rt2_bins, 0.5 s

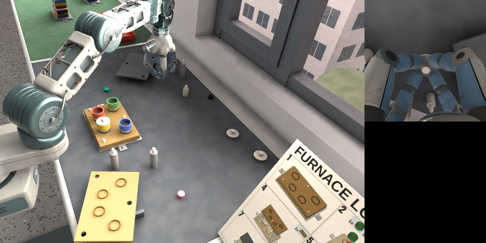R 685 240 65, 1 1 -100, 22 98 1, 21, tips 0 -19 157, 20 0 157, 0 21 158, -20 0 158. Base. Camera 245 -673 667, 40 65 -64, 88 -48 6

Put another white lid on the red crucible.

0 37 91 149 128 129 121 245 128 131 126 124 128 126 128 124 126 132 128 126 128 128 128
